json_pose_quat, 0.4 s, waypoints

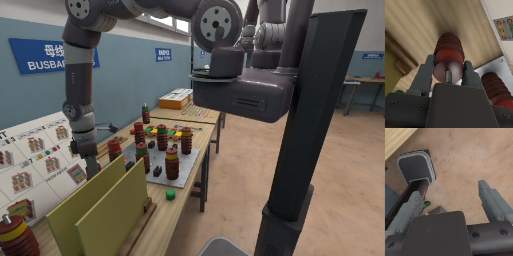R 283 -469 1283, 0 0 -100, 0 -100 0, 94. L 413 389 969, 0 0 -100, 94 -34 0, 47. Base. Camera -187 573 1351, 59 -71 -39, -77 -64 1
{"right": {"position": [0.283, -0.469, 1.283], "rotation": [0.001, -1.000, 0.000, 0.001], "gripper": 0.094}, "left": {"position": [0.413, 0.389, 0.969], "rotation": [0.001, -0.819, -0.574, 0.000], "gripper": 0.047}, "base": [0.000, 0.000, 0.000]}

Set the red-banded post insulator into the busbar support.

{"right": {"position": [0.284, -0.468, 1.283], "rotation": [0.001, -1.000, 0.000, 0.000]}, "left": {"position": [0.414, 0.389, 0.986], "rotation": [0.002, -0.816, -0.577, 0.000], "gripper": 0.041}}
